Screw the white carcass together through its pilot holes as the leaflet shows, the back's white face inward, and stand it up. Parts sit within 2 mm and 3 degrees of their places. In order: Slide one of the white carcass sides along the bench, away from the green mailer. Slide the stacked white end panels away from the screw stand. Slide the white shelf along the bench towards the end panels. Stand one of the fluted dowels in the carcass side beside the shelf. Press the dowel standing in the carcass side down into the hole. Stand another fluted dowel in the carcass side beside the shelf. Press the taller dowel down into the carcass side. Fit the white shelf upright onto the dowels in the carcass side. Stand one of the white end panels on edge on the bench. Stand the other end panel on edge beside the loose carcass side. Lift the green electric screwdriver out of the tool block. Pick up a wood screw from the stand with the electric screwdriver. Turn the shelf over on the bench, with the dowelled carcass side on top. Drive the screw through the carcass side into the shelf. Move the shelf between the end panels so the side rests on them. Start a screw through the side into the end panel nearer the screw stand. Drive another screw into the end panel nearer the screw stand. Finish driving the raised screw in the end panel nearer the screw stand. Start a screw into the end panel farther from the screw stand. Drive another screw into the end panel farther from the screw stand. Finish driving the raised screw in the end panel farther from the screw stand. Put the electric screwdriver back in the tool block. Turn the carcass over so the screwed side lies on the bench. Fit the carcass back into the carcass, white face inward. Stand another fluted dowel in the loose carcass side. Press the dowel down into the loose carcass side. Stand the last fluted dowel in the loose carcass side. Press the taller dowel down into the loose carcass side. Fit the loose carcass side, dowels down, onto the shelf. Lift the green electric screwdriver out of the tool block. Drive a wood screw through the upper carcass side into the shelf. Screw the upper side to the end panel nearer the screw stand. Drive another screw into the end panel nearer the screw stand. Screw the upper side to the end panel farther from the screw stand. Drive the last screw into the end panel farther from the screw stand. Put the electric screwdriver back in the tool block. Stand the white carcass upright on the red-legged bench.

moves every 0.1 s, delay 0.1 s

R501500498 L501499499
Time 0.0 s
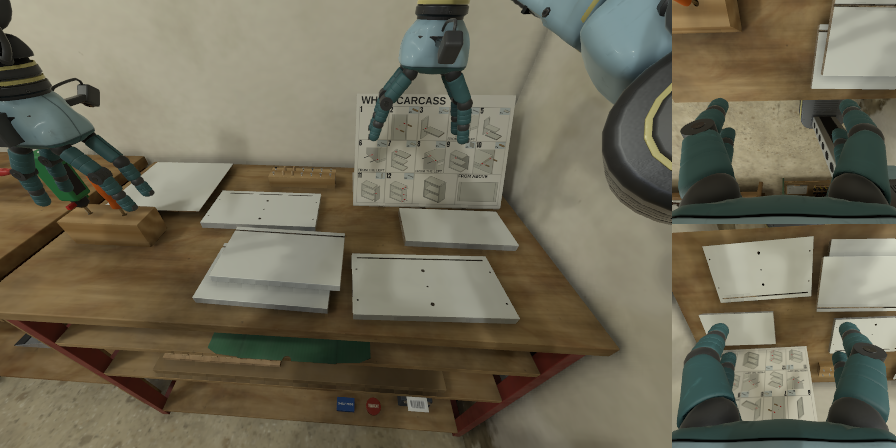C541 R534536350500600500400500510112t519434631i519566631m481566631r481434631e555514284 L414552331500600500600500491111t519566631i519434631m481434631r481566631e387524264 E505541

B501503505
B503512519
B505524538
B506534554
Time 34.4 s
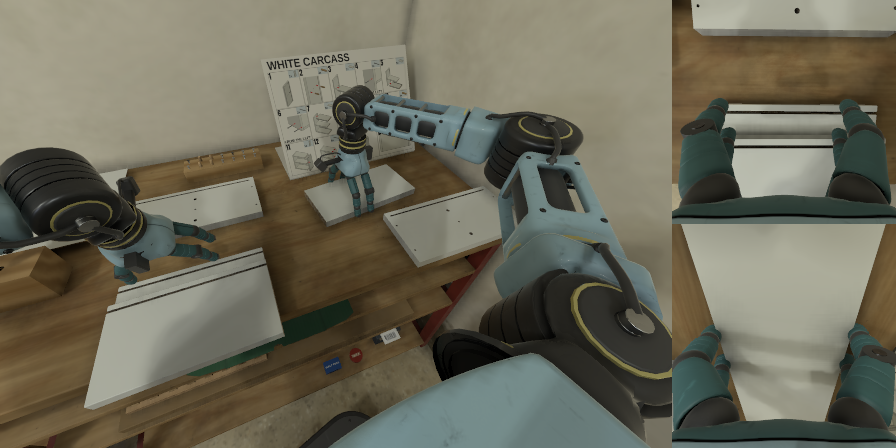C546 R511606379500600500453500588112t519430628i519572627m481572627r481430628e573550333 L430591319487593535593500536111t519566631i519434631m481434631r481566631e400521235 E465546

R468503468501493500500 L500500499
R468503470501494500500
R468503472501494501500
R469503473500495501500
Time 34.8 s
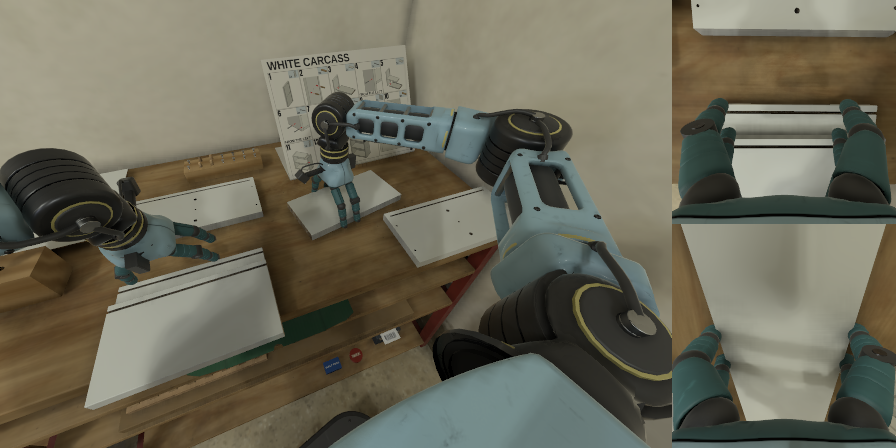C546 R501606370500600500447500585112t519430628i519572627m481572627r481430628e569549334 L430591319487593535593500536111t519566631i519434631m481434631r481566631e400521235 E465546

R469503475500495501500
R471503476500496501500
R473503478501496501500i500437503m500438503r500559503
R477503481
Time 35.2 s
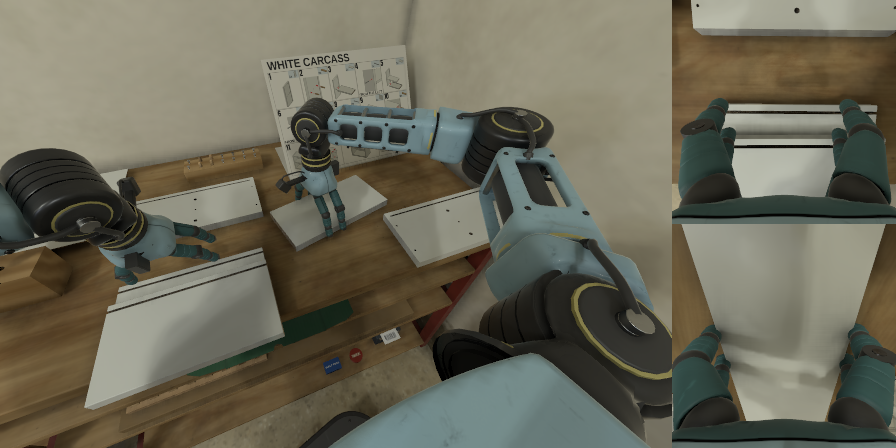C546 R492606363500600500443500582112t519430628i519572627m481572627r481430628e564548336 L430591319487593535593500536111t519566631i519434631m481434631r481566631e400521235 E465546

R482503485501497500500
hold
R494503494
R497503497500500501500
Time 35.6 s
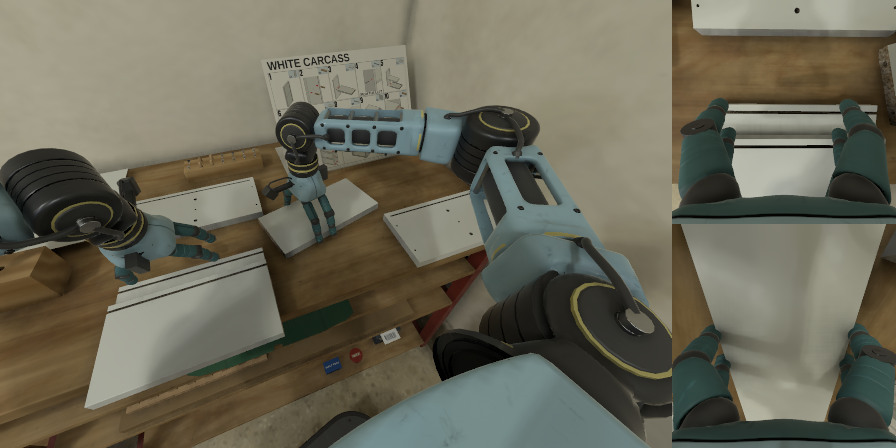C546 R487606359500600500440500580112t519430628i519572628m481572627r481430628e560548337 L430591319487593535593500536111t519566631i519434631m481434631r481566631e401521235 E465546

hold
hold
hold
R500503495501503500500
R500504490501507500500
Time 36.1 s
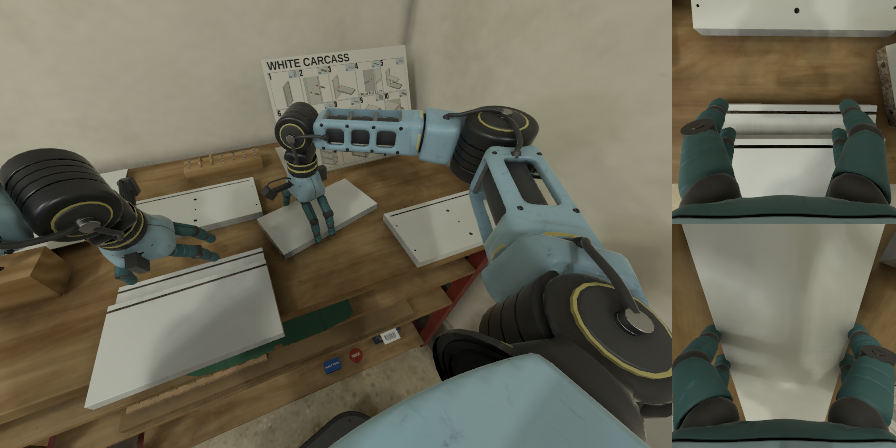C546 R486606359500600500440500580112t519430628i519572628m481572627r481430628e560548337 L430591319487593535593500536111t519566631i519434631m481434631r481566631e400521235 E465546

R502504484501513500500
R504505479500516501500e509497498
R507505474500518501500e513497497
R509505470500516501500e514499497
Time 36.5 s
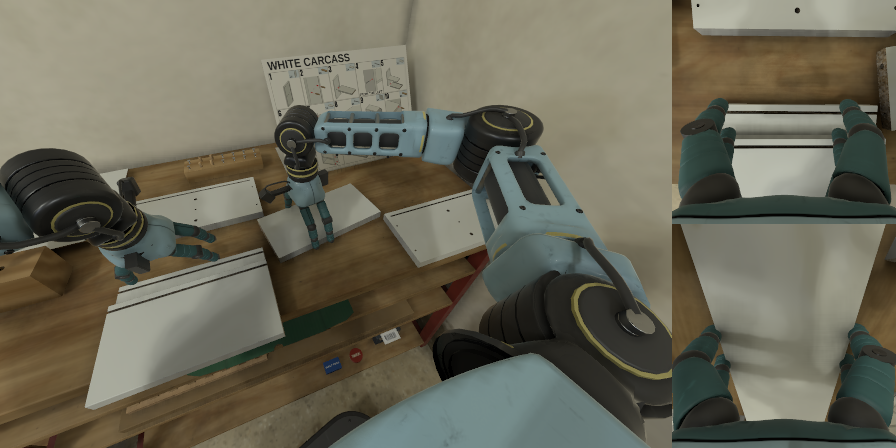C546 R487606355500600500450500587112t519430628i519572627m481572627r481430628e561548336 L431591319487593535593499536111t519566631i519434631m481434631r481566631e401521235 E465546

R512505467500513500500
R514505466500509500500
R516506465
R517506464501503500500
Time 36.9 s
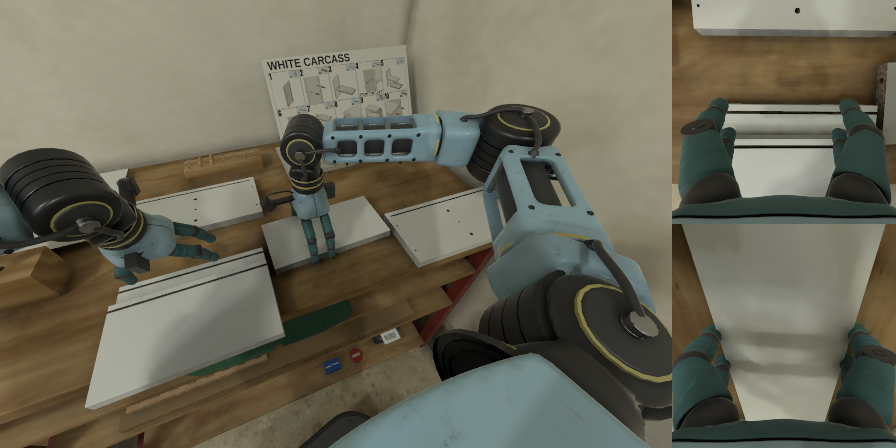C546 R490606346500600500462500592112t519430628i519572627m481572627r481430628e565547335 L431591319487593535593499536111t519566631i519434631m481434631r481566631e401521235 E465546

R517506462500502500500
R517506461
R517506461
R516506460
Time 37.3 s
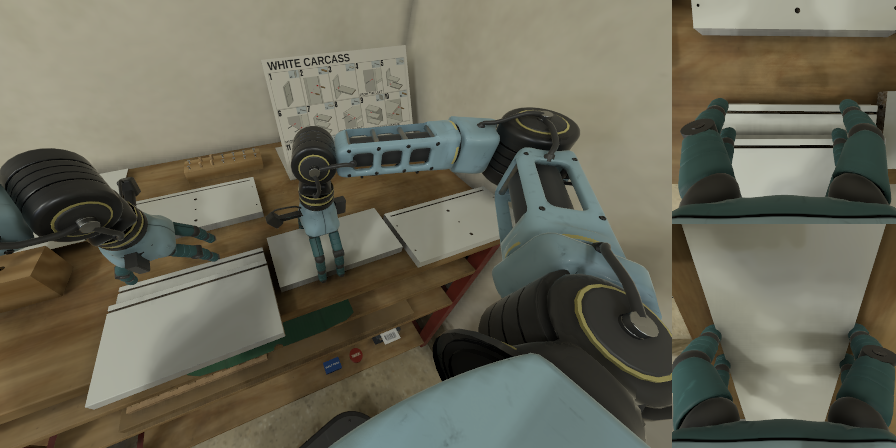C546 R495606335500600500464500593112t519430628i519572627m481572627r481430628e571548334 L431591319487593535593499536111t519566631i519434631m481434631r481566631e401521235 E465546

R515506460m500439503r500562502
R515506461
R514506464
R513506467
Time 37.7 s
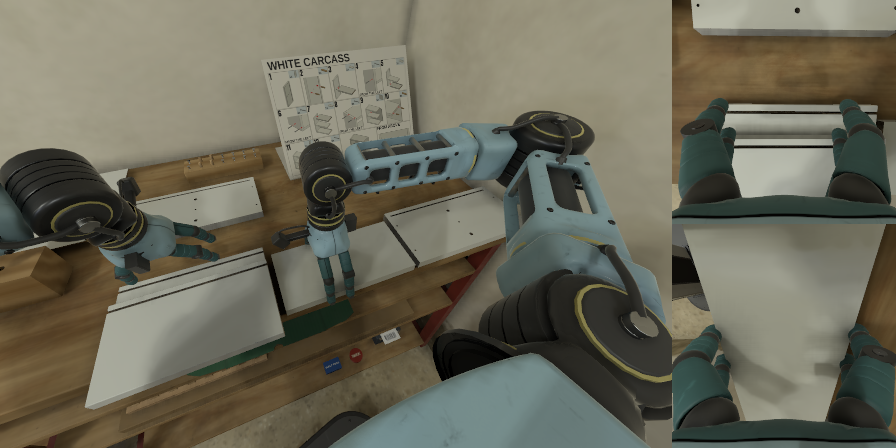C546 R499606324500600500464500593112t519430628i519572627m481572627r481430628e575548332 L430591319487593535593499536111t519566631i519434631m481434631r481566631e401521235 E465546

R510506473e504499498
R508506478
R506506485
hold
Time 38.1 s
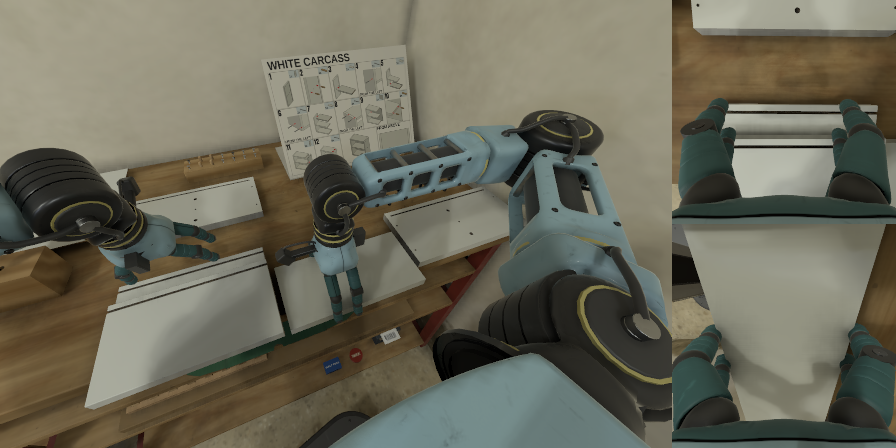C546 R502606316500600500464500593112t519430628i519572627m481572627r481430628e577548332 L430591319487593535593499536111t519566631i519434631m481434631r481566631e401521235 E465546

hold
hold
hold
R503507496t500528506i500452507m500454507r500547506
R503508496500501500500t500509503i500484505m500485505r500515505
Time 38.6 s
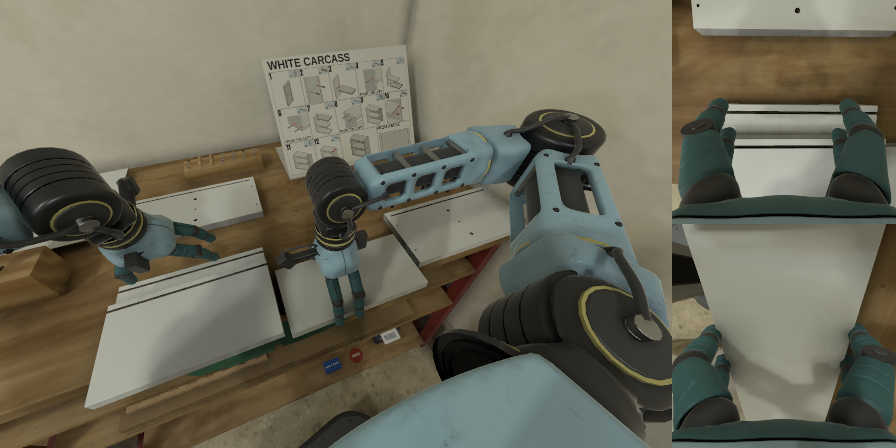C546 R502606315500600500464500593112t519430628i519572627m481572627r481430628e577548331 L431591319487593535593499536111t519566631i519434631m481434631r481566631e401521235 E465546

Rt500499500i500501499m500501499r500499499
R503507496t500497500i500502498m500502498r500497498
Rt500495499i500503498m500503498r500495497
R502503498t500484490i500512493m500512493r500484491
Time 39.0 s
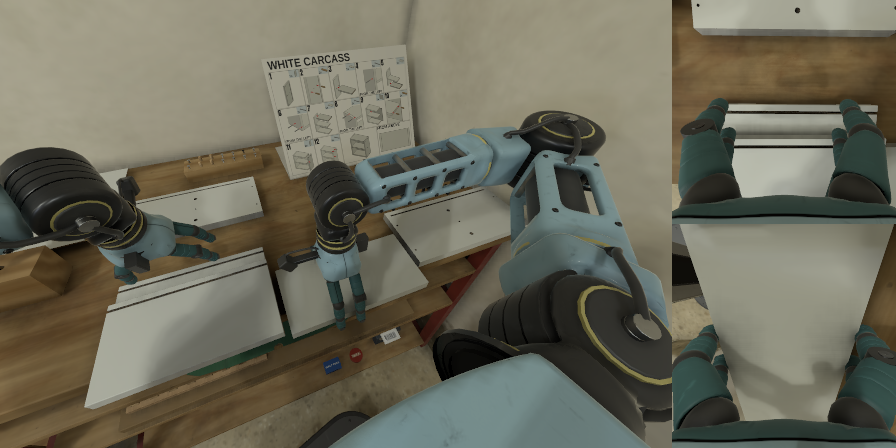C546 R503607314500600500465500593112t519427627i519578624m481578623r481428627e577548331 L431591319487593535593499536111t519566631i519434631m481434631r481566631e401520235 E465546

R501498498t500486490i500513492m500514492r500485491
R500492499t500492493m500512492r500491494
R500486499t500501500i500500499m500501499r500501500
R500482499t500502501i500493504m500493504
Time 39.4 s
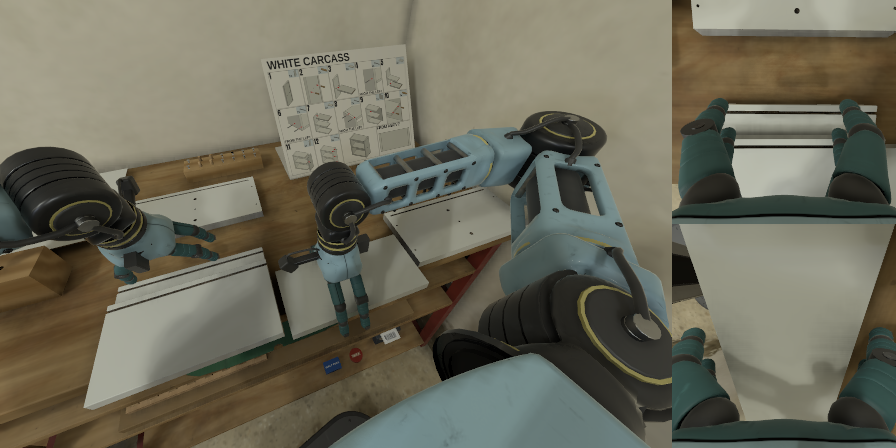C546 R503607314500600500465500594112t519417620i519589617m481591616r481415619e577548331 L430590319487593535593499536111t519566631i519434631m481434631r481566631e401520235 E465546

R500479499m500491505
R500476499
R500476499
R500478498
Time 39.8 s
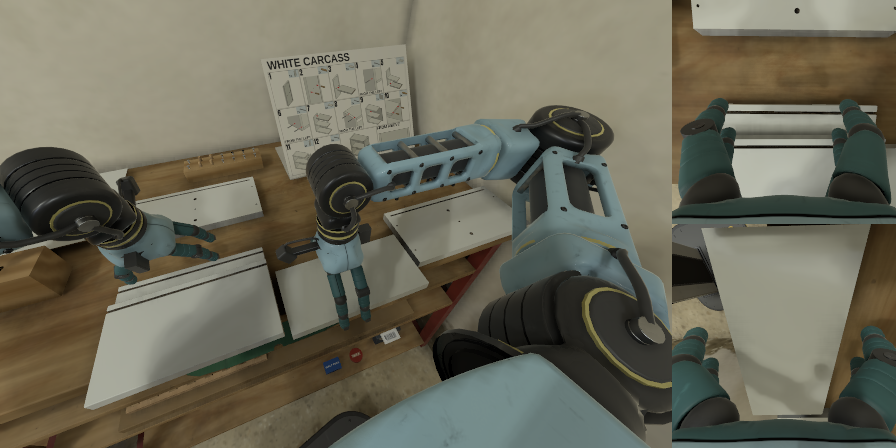C546 R503600314500600500465500594112t519418621i519582621m481582621r481418621e578546331 L430590319487593535593499536111t519566631i519434631m481434631r481566631e401521235 E465546

R500483498
R500487499
hold
hold
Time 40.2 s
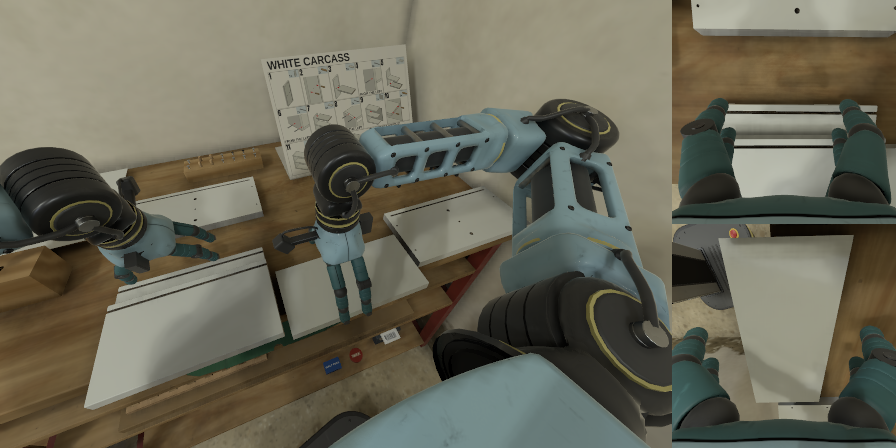C546 R503595314500600500465500594112t519418621i519582621m481581621r481418621e578544331 L430591319487593535593499536111t519566631i519434631m481434631r481566631e401521235 E465546

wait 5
R500500499
hold
hold
Rt500501501i500499501m500500501r500501501
Rt500505503i500495503m500496503r500505503
Rt500510507i500490507m500490507r500510507
Rt500514509i500486509m500486509r500514509
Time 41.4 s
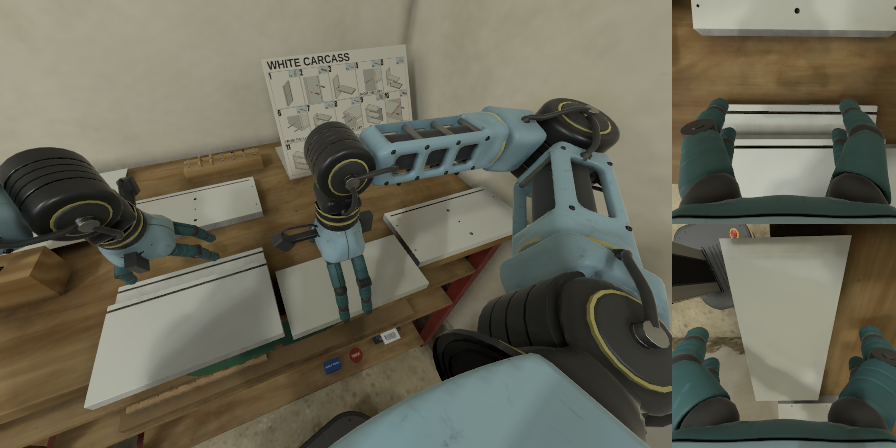C546 R503595314500600500465500594112t519419622i519581622m481581622r481419622e577544330 L430591319487593535593499536111t519566631i519434631m481434631r481566631e401521235 E465546

Rt500512507i500488507m500488507r500512507
hold
Ri500496502m500496502r500504502
hold
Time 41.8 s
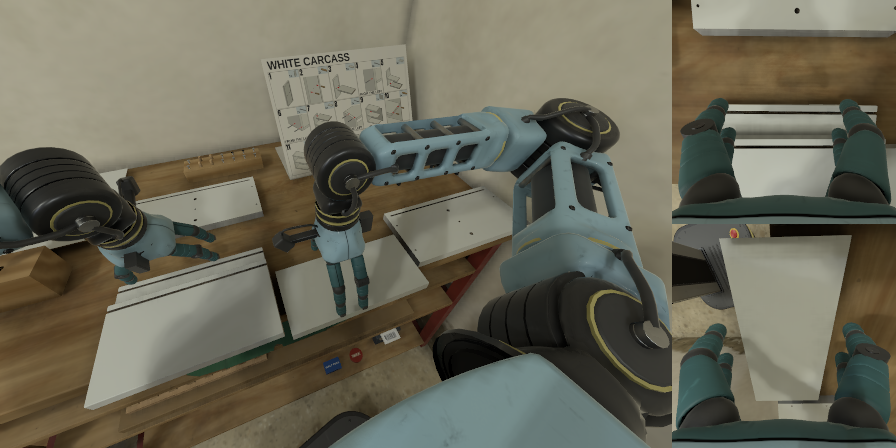C546 R503595314500600500465500594112t519433630i519568630m481568630r481432630e577544330 L430591319487593535593499536111t519566631i519434631m481434631r481566631e401521235 E465546

hold
R500498499 L500498499
R500493499e500491500 L500492499e501491501
R500484499e500482500 L500484499e501482501
R500475499e500473500 L500474498e501474501
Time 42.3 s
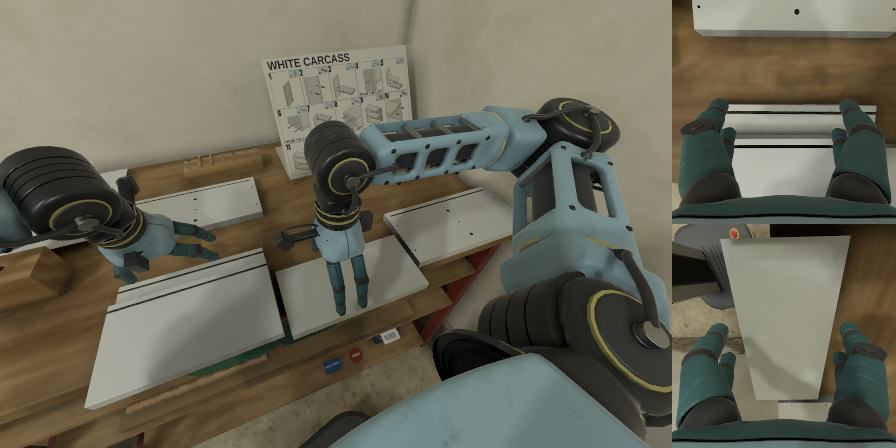C546 R503594314500600500465500594112t519434631i519566631m481566631r481434631e578545330 L430590319487593535593499536111t519566631i519434631m481434631r481566631e401521235 E465546

R500467498e499469500 L500467498e501470500
R500464498e499469500 L500464498e501469499
R500466499e499470500 L500466499e501471500
R500471499e499472500 L500471499e500473501
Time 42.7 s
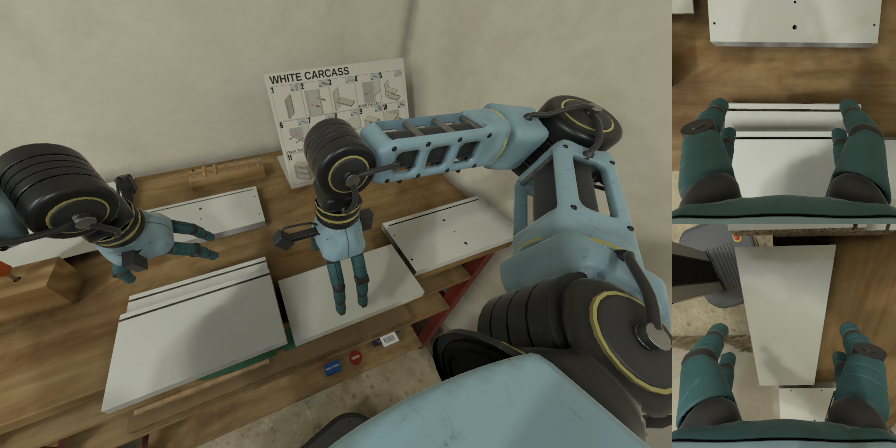C546 R503593314500600500465500594112t519434631i519566631m481566631r481434631e577544330 L430589319487593535593499536111t519566631i519434631m481434631r481566631e401521235 E465546

R500472499e499473500 L500472499e500473502
R500471499e499472500 L500472499e500472501
R500471499e499472500 L500471499e500472501
R500472499e500472500 L500472499e500473501
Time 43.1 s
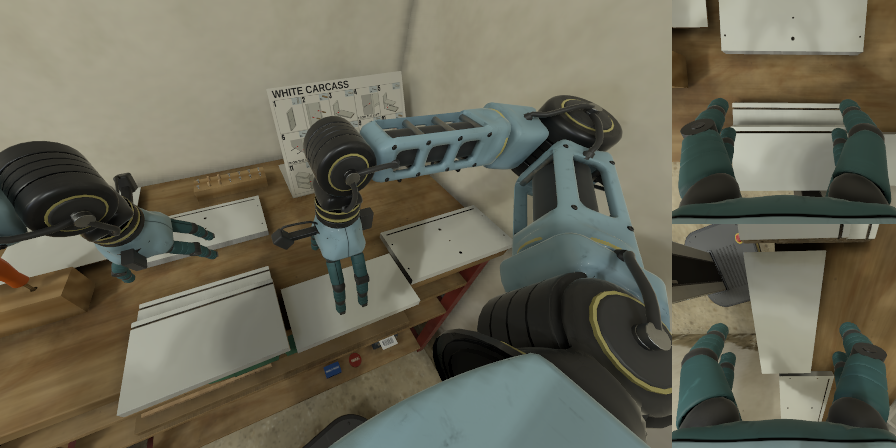C546 R503593314500600500465500594112t519434631i519566631m481566631r481434631e577544330 L430589319487593535593499536111t519566631i519434631m481434631r481566631e401521235 E465546

R500477498e500474500 L500476498e500475502
R500484498e500480501 L500484498e500480503
Le500489503
L500497499
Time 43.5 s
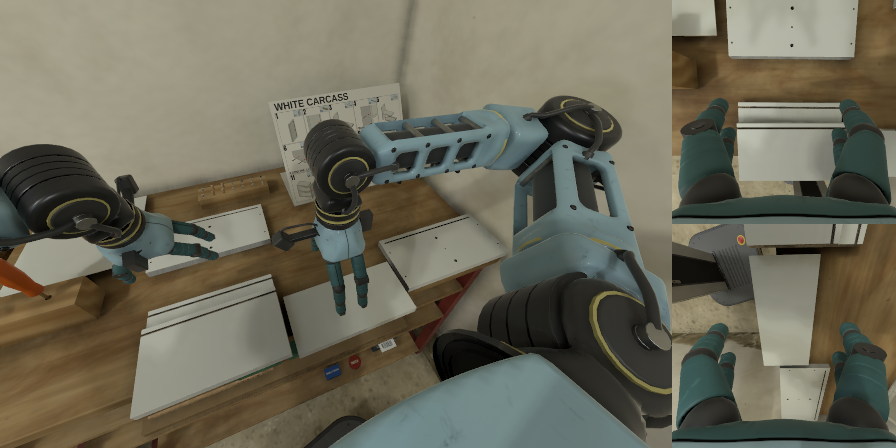C546 R503594314500600500465500594112t519434631i519566631m481566631r481434631e577544330 L430590319487593535593500536111t519566631i519434631m481434631r481566631e401520235 E465546

hold
hold
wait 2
B500500497
B499501490
